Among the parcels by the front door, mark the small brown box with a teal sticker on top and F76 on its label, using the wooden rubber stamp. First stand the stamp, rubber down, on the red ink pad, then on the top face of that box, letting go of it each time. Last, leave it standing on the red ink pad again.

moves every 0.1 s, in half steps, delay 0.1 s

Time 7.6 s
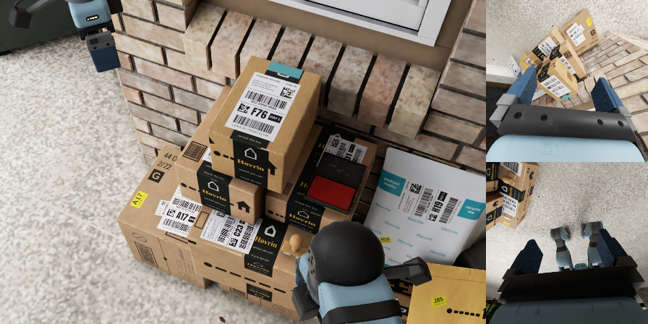C555 R525672310500600500535500406094e535639211 L439650414500600500465500594094e340618416

hold
L503504496498498496500
L507510487498498492500
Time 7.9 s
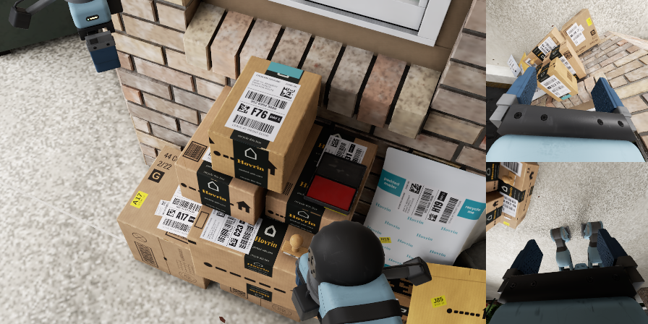C555 R525672310500600500535500406094e535639211 L439650414500600500465500594094e340618416

L514518479496496488500
L523524470492492484500
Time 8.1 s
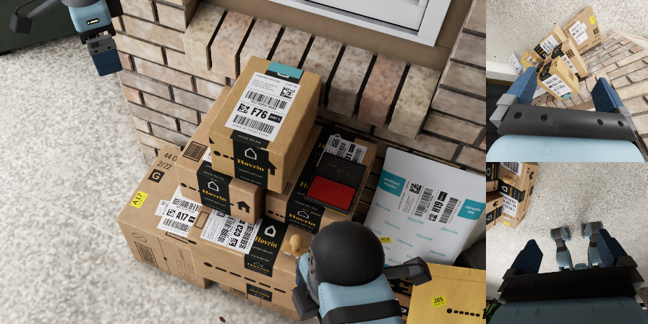C555 R525672310500600500535500406094e535639211 L440651412504600499464503593094e340620416

L530536459486486478500
L540550447480482470500
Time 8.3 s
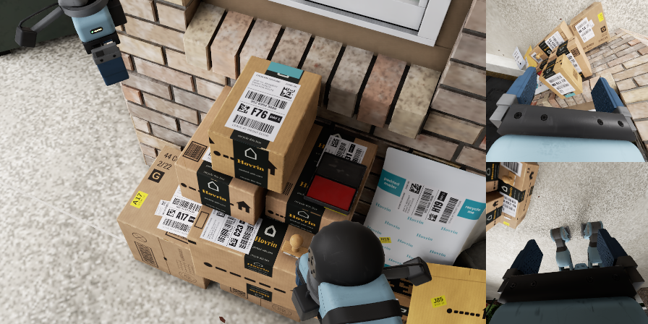C555 R525672310500600500535500406094e535639211 L443655409511599495460509591094e340623417

L547558439473476467500
L552564436464472467500
